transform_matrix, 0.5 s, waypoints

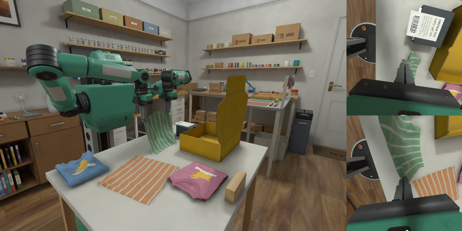R 452 -32 181, 1 4 -100, 100 1 1, 2. L 450 167 179, -1 -2 -100, 100 0 -1, 2. Base. Camera 1094 -590 401, -60 76 -25, 78 62 0
right matrix: -0.005 1.000 0.005 0.452 0.999 0.005 0.037 -0.032 0.037 0.006 -0.999 0.181; gripper: 0.002
left matrix: -0.002 1.000 -0.007 0.450 1.000 0.002 -0.021 0.167 -0.021 -0.007 -1.000 0.179; gripper: 0.002
base: 0.000 0.000 0.000

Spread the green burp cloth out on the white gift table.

right matrix: -0.005 1.000 0.012 0.513 1.000 0.005 0.001 -0.034 0.001 0.012 -1.000 0.242; gripper: 0.001
left matrix: -0.002 1.000 -0.008 0.511 1.000 0.002 -0.004 0.169 -0.004 -0.008 -1.000 0.239; gripper: 0.001
